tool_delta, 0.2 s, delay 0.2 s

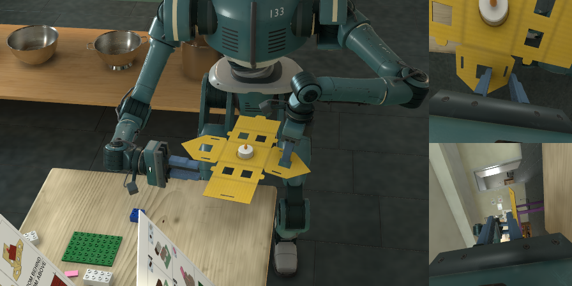R -77 1036 1199, 95 -1 -30, 1 100 -2, 26. L 160 1069 1302, -16 99 5, 29 -1 96, 37. Camera 1967, -2 62 78, 100 3 0

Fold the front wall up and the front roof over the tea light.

R501538530500499500487 L500500500500500500491
